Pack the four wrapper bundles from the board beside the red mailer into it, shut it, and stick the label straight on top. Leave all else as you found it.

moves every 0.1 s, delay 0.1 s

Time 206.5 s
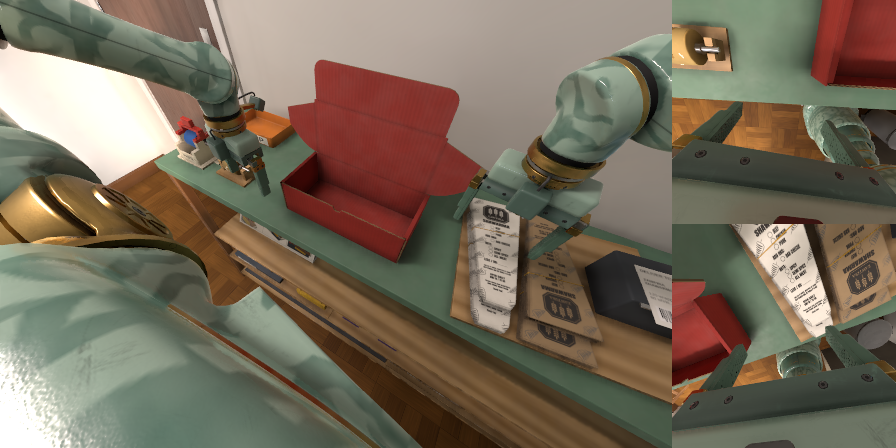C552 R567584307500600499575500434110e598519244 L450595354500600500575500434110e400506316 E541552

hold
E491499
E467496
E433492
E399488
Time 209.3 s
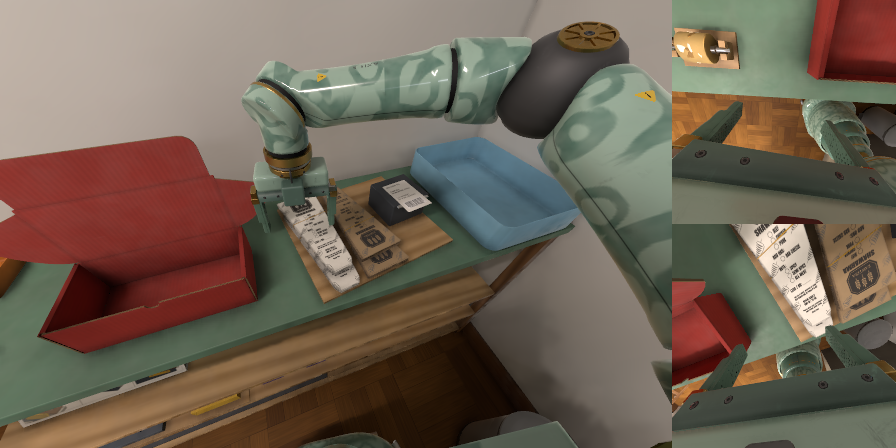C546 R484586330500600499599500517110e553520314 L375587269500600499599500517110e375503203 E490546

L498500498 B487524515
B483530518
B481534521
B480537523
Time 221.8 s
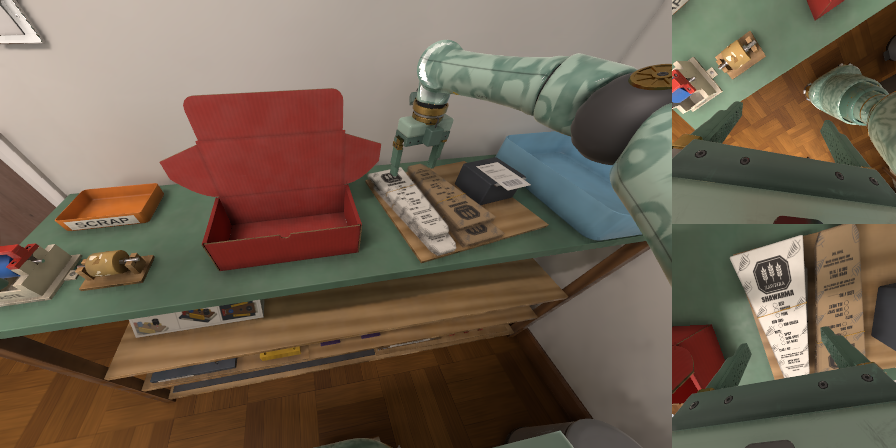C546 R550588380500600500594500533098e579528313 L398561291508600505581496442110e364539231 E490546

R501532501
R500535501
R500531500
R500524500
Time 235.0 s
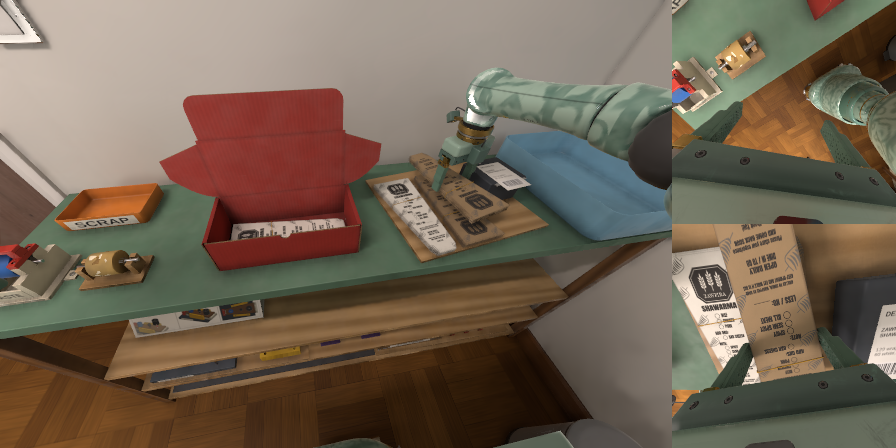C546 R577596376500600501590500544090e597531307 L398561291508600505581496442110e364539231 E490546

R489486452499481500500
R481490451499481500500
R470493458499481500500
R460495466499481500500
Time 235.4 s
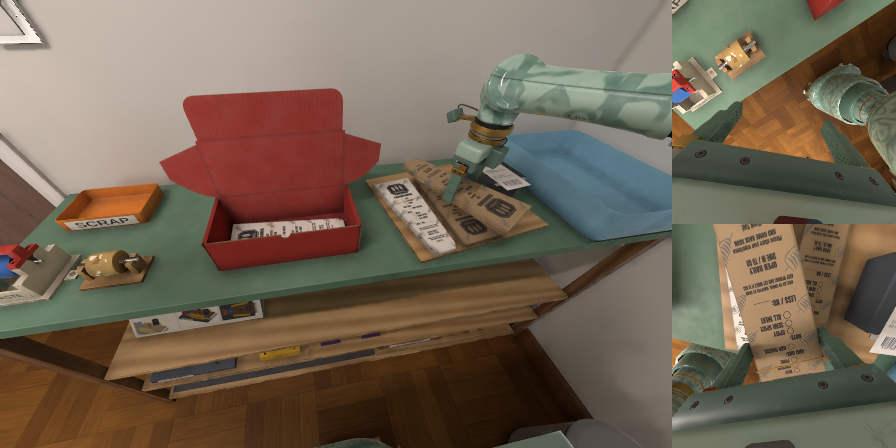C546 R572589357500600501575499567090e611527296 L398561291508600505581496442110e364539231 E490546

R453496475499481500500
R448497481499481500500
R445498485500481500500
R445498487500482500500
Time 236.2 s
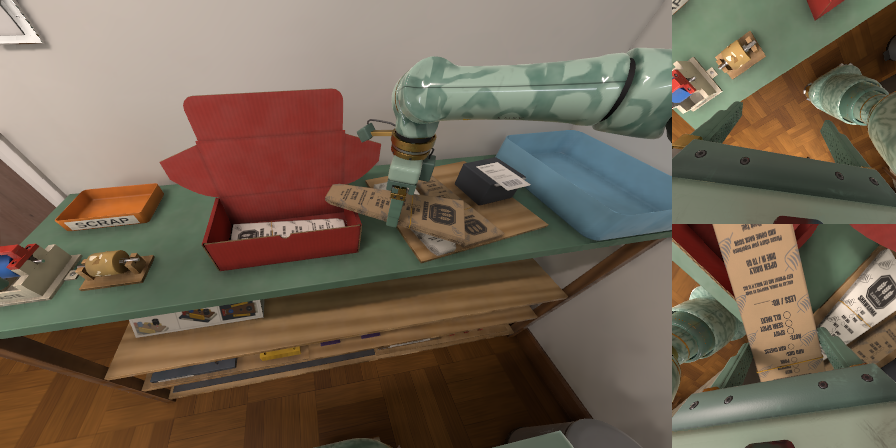C546 R530587342500600500530500596090e592522307 L398561291508600505581496442110e364539232 E490546

R444499501500485500500
R445499504500486501500
R446499506501486501500
R446499508501486501500
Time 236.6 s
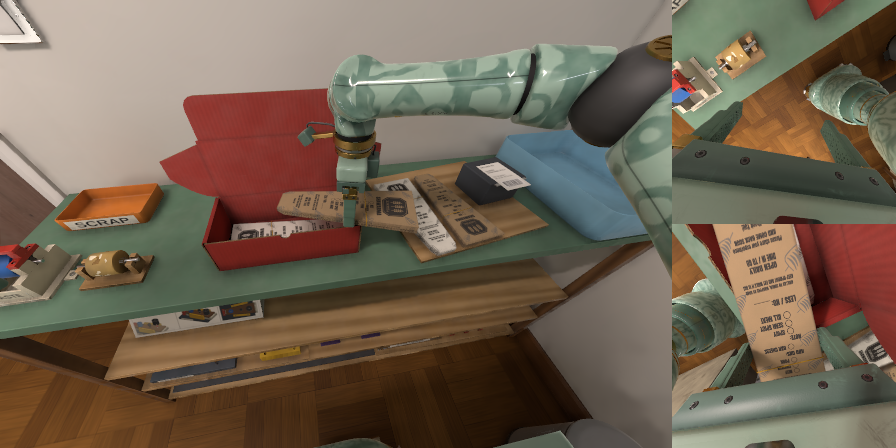C546 R506586343500600499507501600090e571523314 L398561291508600505581496442110e364539231 E490546

R447499509501486500500
R450500509501487500500
R460500508501490501500
R473500506501493501500
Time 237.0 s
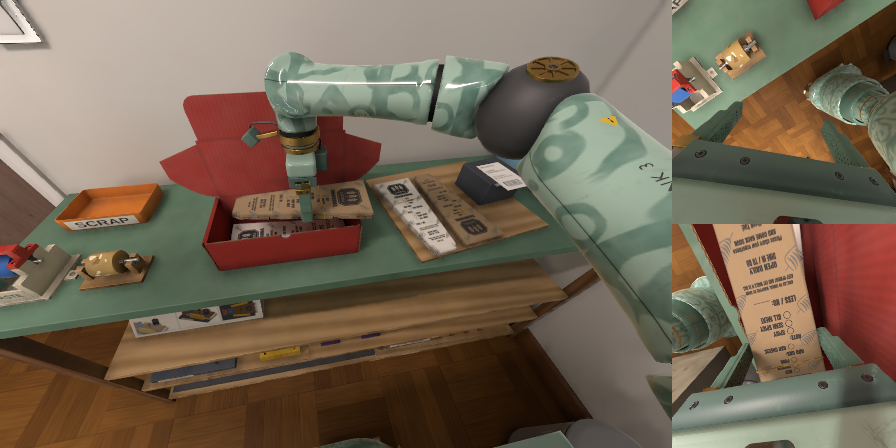C546 R484586346501600500487501599090e548527314 L398561291508600505581496442110e364539231 E490546

R487499504
hold
R501499500500500500500
hold
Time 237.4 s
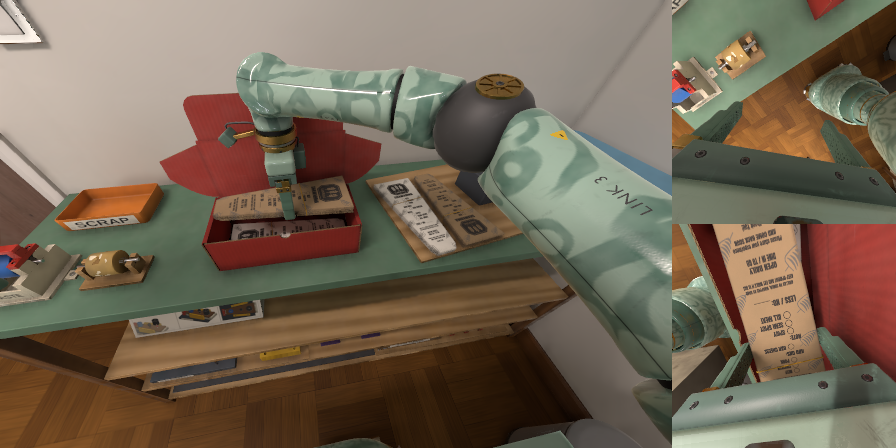C546 R476587348500600500480500598090e539530313 L398561291508600505581496442110e364539231 E490546

hold
R498512500
R496525499
R497535499
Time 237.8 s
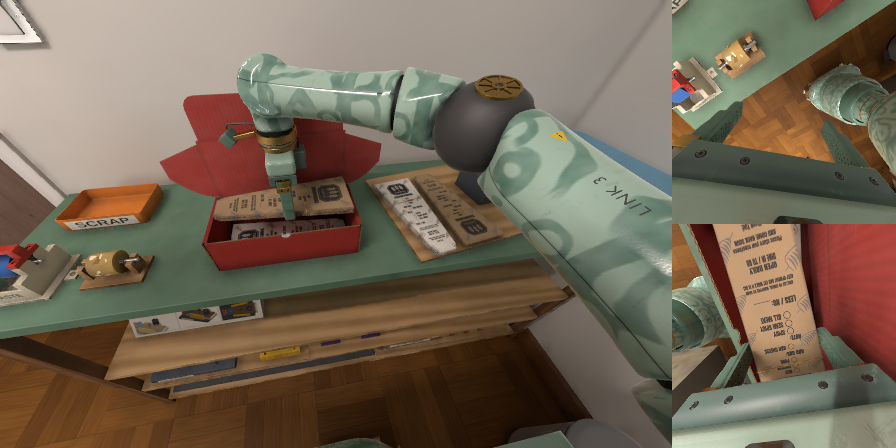C546 R476587348500600500480500598090e539531313 L398561291508600505581496442110e364539231 E490546

R499537499e499518501
R500535499
R500529500
R501522500
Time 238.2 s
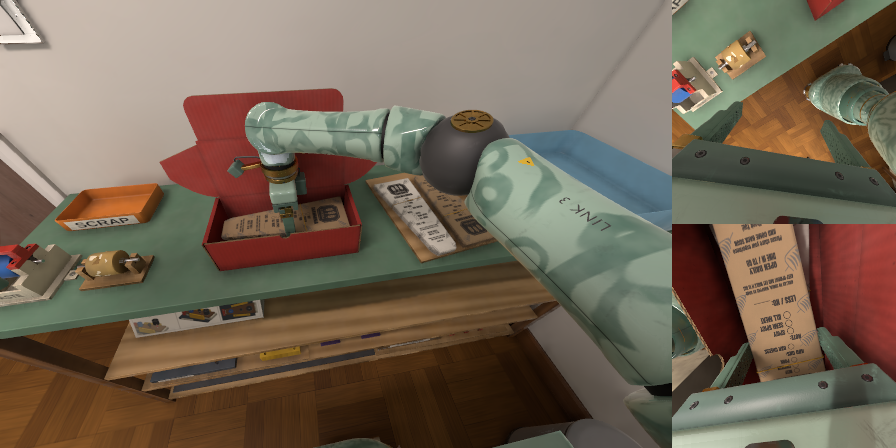C546 R475604348500600500480500598090e537539313 L398561291508600505581496442110e364539231 E490546

R501516500500501500510
R501508500500500500509
hold
hold
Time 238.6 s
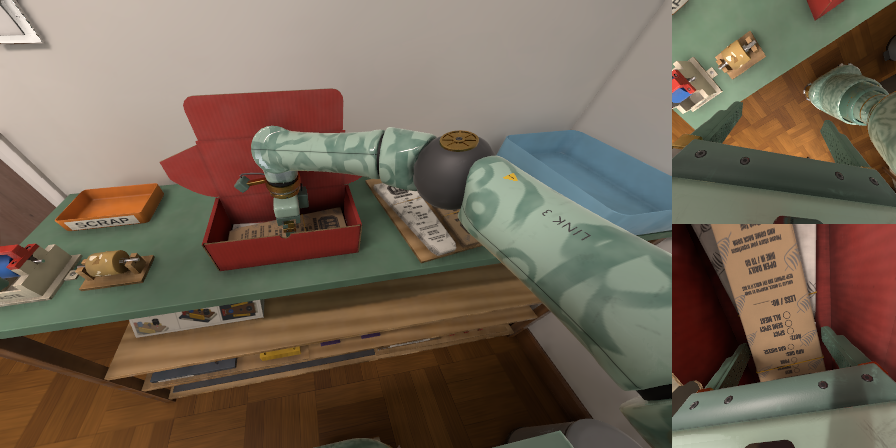C546 R475611348500600500480500598099e537544313 L398561291508600505581496442110e364539231 E490546

hold
hold
R500486499
R500470499
R501457499501501500500
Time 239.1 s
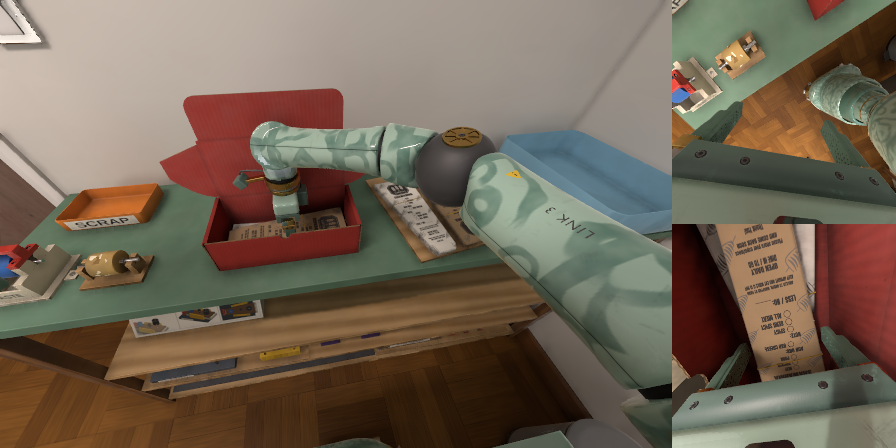C546 R475609348500600500480500598099e537543313 L398561291508600505581496442110e364539231 E490546

R504452498500503500500
R514458496500508500500e517469501
R525470494500513500500
R532484495499517500500
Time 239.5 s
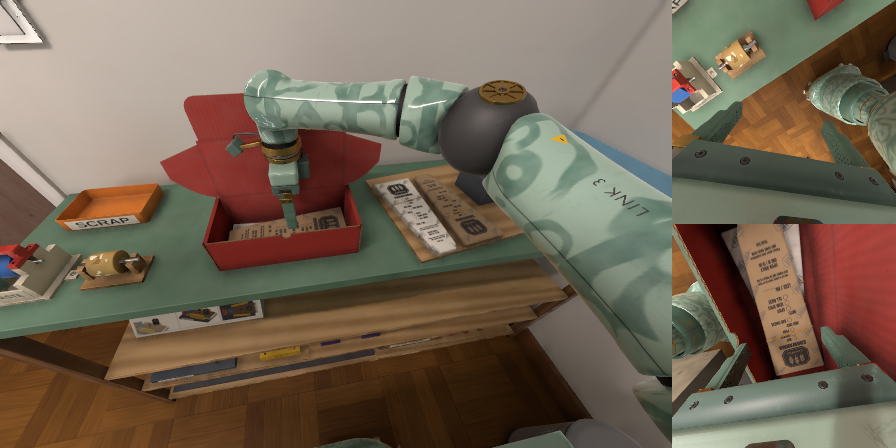C546 R479590347500600501488499599099e542531314 L398561291508600505581496442110e364539231 E490546

R535494497499519500500
R536500499499519500500
R537502500500519500500
R538502502500519500500
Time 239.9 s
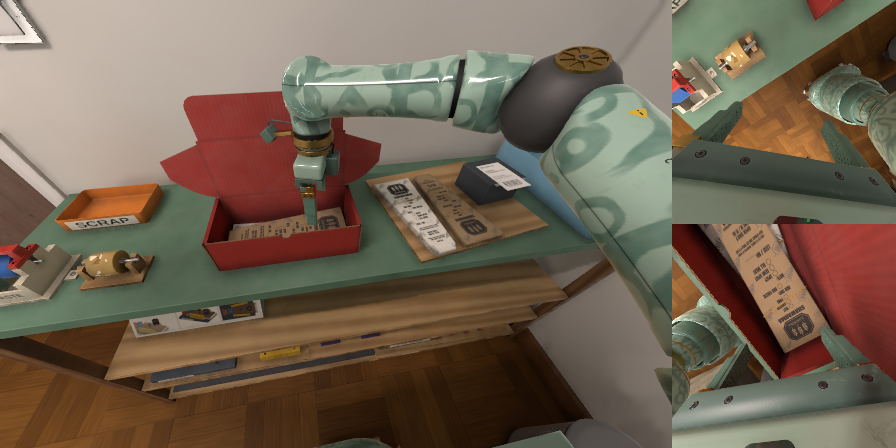C546 R493587346500600500515500599099e557525315 L398561291508600505581496442110e364539231 E490546

R539501504499519500500
R539500507499519500500
R539500508500519500500
R539499510500518500500e527492493
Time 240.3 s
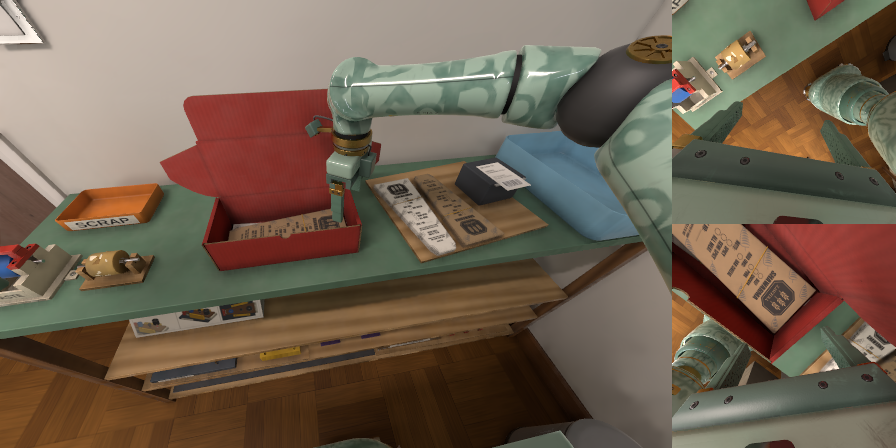C546 R510588348499600500543500590099e571523314 L398561291508600505581496442110e364539231 E490546

R539499511499518500500e525495493
R538499513500519500500e523499494
R537500514500519499500e520500494
R536500516500519499500e516498494
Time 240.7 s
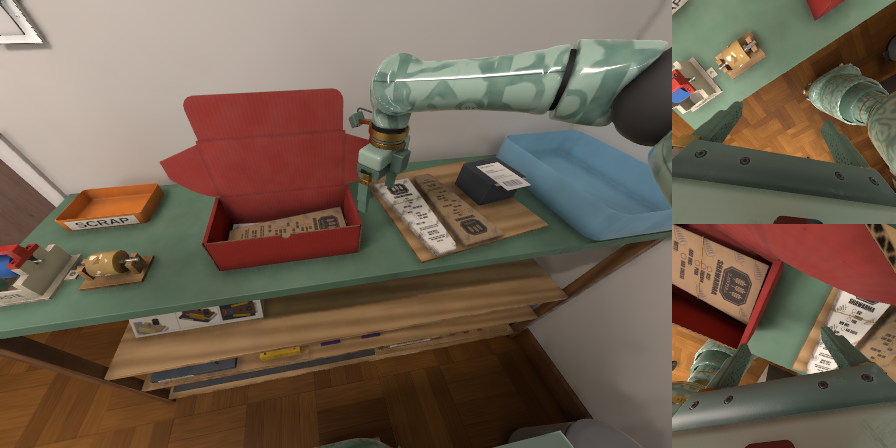C546 R526588353499600500566500575099e583521311 L398561291508600505581496442110e364539231 E490546

R534499518500519500500
R533501519500519500500
R532503520500518500500
R531505521500518500500
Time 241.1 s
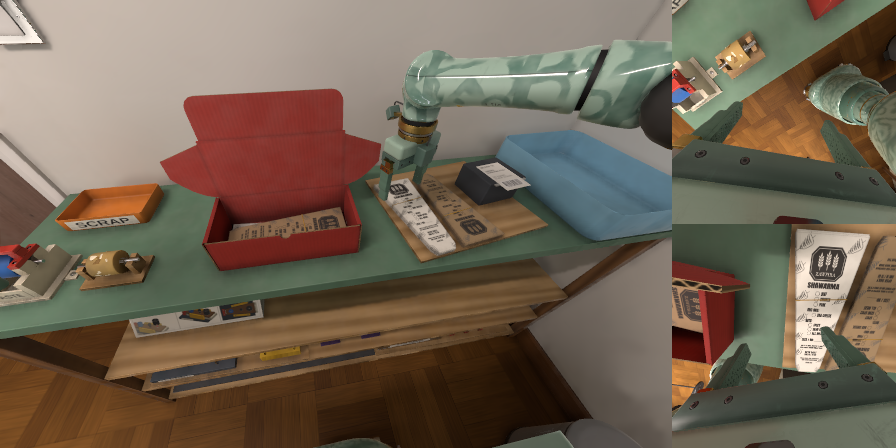C546 R541588361500600500584500554099e589521309 L398561291508600505581496442110e364539231 E490546

R529506521500518500500
R524506517500514500500
R518506512500510500500
R510503506501506500500
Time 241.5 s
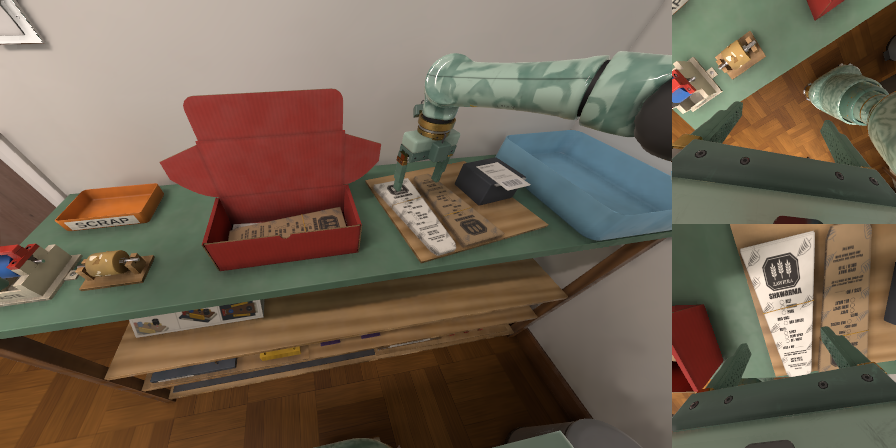C546 R552591369499600500594501533099e590524309 L398561291508600505581496442110e364539231 E490546

hold
hold
hold
R500510499
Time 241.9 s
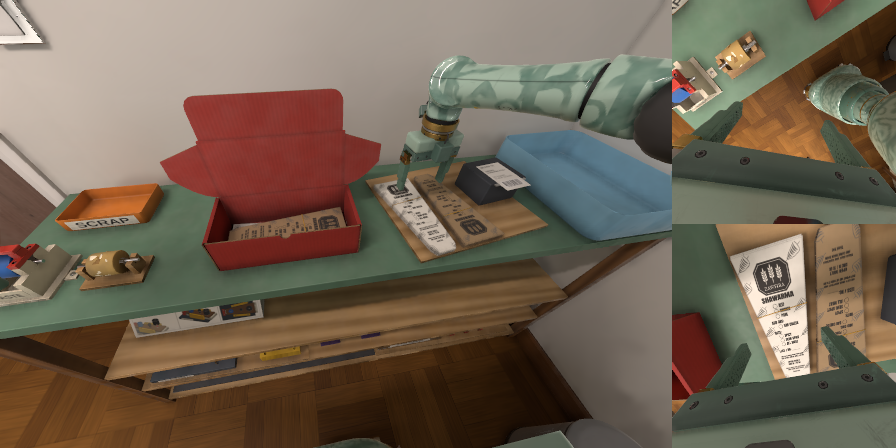C546 R554592370499600500596500529099e591525309 L398561291508600505581496442110e364539231 E490546

R500522499500499499500
R500532499
R500535500
R500531499
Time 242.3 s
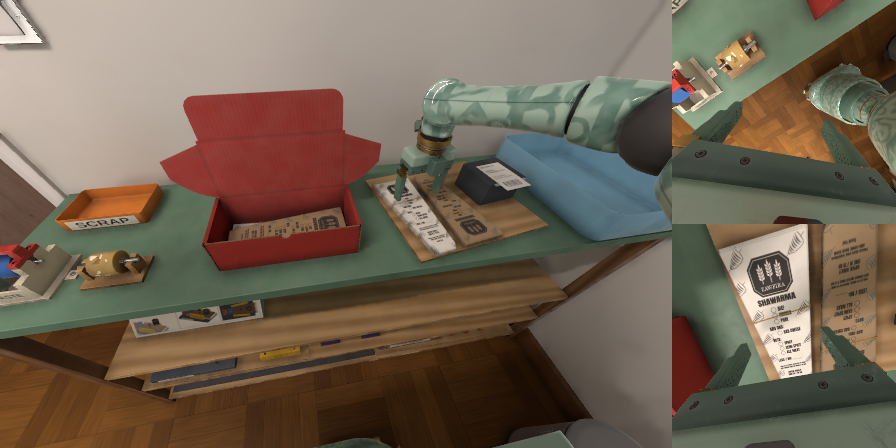C546 R553602370500600500595500530099e590529310 L398561291508600505581496442110e364539231 E490546

R500524499
R500518500e498507501
R500514500e497505502
R500507500e498501501
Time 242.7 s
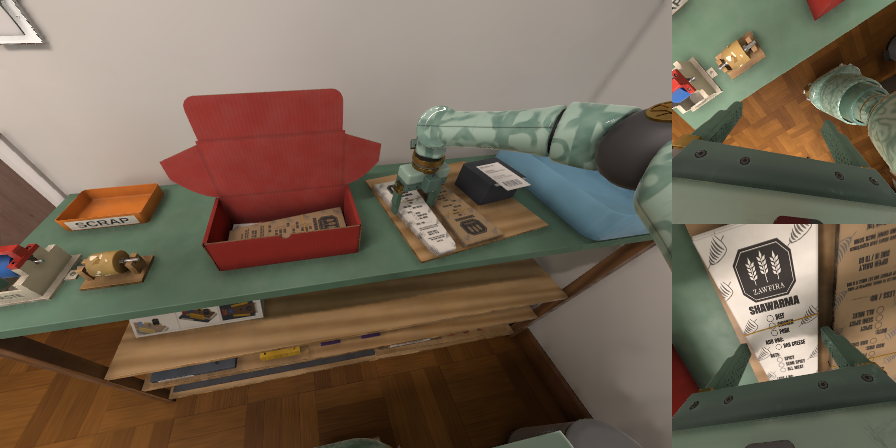C546 R554612370500600500595500530099e590535311 L398561291508600505581496442110e364539231 E490546

Re500501500
hold
R501499499500500500460
R500500499500500500460
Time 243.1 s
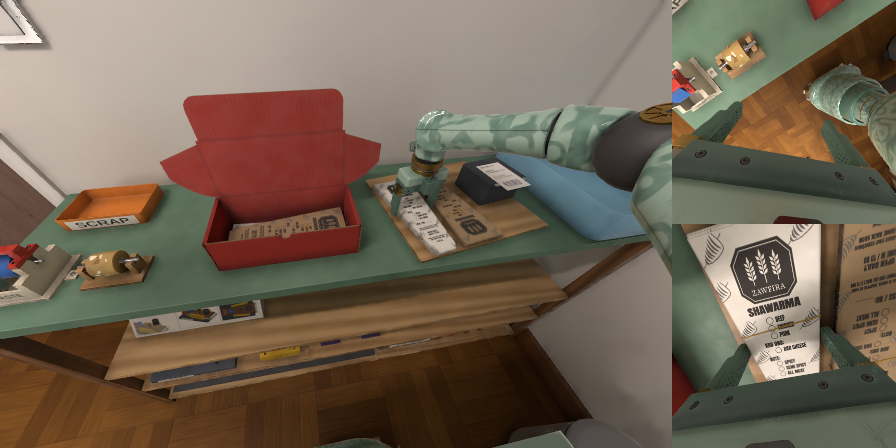C546 R554613370500600500595500530098e589535311 L398561291508600505581496442110e364539231 E490546

R500500499500500500460
R500500500500500500490
R500500500500500500490
R500500500500500500490
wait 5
R501486498500499500500
